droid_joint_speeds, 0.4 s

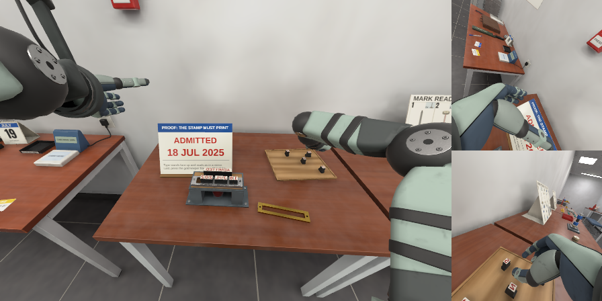R joints 135 26 30 80 72 7 55, 615 -424 97, 56 -11 -82, -7 -99 8, 14, tips 13 21 104, 13 58 105, 5 36 62, -8 34 55. L joints 170 31 69 109 81 -6 93, 477 160 381, 86 -46 -21, -34 -84 42, 81, tips 13 10 103, 18 -89 104, 3 -89 105, -11 -90 102. Torso joints 528. Base. Camera 139 -8 475, 79 -8 -61, -10 -100 0

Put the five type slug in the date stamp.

[-0.28, -0.11, -0.11, -0.51, -0.07, -0.30, 0.06, 0.83, 0.000, 0.000, 0.000, 0.000, 0.000, 0.000, 0.000, 0.000, 0.000, 0.000, 0.000, 0.000, 0.01, 0.00, 0.00, 0.01, 0.00, 0.00, 0.00, 0.00, 0.000, 0.000, 0.000, 0.000, 0.000, 0.000, 0.000, 0.000, 0.000, 0.000, 0.000, 0.000, 0.000, 0.000, 0.000, 0.000]
